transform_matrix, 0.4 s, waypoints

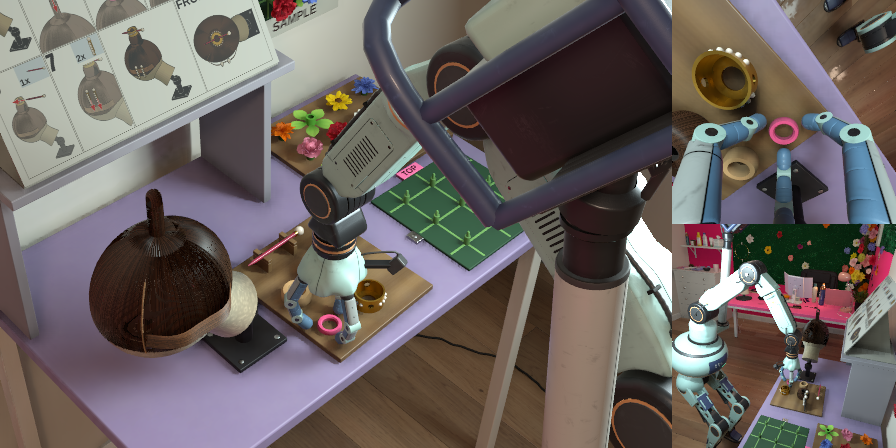R 465 63 25, 0 0 -100, -47 89 0, 47, tips 0 -31 147, 27 16 146, -27 16 146. Base. Camera -351 687 1158, 58 -45 -68, -57 -82 5
matrix: -0.885 -0.465 0.000 0.465 -0.465 0.885 0.001 0.063 0.000 0.001 -1.000 0.025; gripper: 0.047; thumb: 0.000 -0.031 0.147; index: 0.027 0.016 0.146; middle: -0.027 0.016 0.146
base: 0.000 0.000 0.000

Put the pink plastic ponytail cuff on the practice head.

matrix: -0.885 -0.465 -0.003 0.465 -0.465 0.885 0.000 0.063 0.002 0.001 -1.000 0.027; gripper: 0.045; thumb: 0.000 -0.029 0.147; index: 0.025 0.015 0.147; middle: -0.025 0.015 0.147
